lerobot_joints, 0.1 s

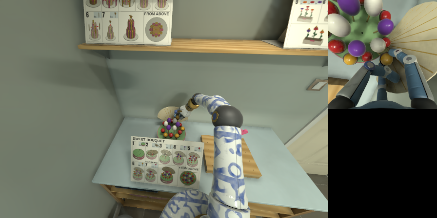R joints 6 51 16 69 16 48 -8, 691 132 988, 20 42 -89, 98 -2 21, 36, tips 0 28 103, 23 12 151, -21 10 151. Torso joints 593. Base. Camera 25 162 1628, 76 10 -64, 12 -99 0
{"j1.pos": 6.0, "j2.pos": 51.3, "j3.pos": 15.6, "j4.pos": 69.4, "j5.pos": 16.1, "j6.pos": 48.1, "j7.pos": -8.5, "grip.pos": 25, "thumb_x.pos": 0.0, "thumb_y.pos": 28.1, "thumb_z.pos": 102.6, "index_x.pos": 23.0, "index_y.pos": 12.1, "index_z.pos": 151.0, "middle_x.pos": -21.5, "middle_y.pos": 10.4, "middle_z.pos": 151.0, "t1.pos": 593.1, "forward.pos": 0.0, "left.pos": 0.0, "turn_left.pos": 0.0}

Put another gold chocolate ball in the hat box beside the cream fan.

{"j1.pos": 6.0, "j2.pos": 51.8, "j3.pos": 15.6, "j4.pos": 69.8, "j5.pos": 16.2, "j6.pos": 47.4, "j7.pos": -8.8, "grip.pos": 15, "thumb_x.pos": 0.0, "thumb_y.pos": 28.6, "thumb_z.pos": 102.9, "index_x.pos": 17.6, "index_y.pos": 11.0, "index_z.pos": 150.3, "middle_x.pos": -16.4, "middle_y.pos": 10.0, "middle_z.pos": 149.7, "t1.pos": 593.1, "forward.pos": 0.0, "left.pos": 0.0, "turn_left.pos": 0.0}
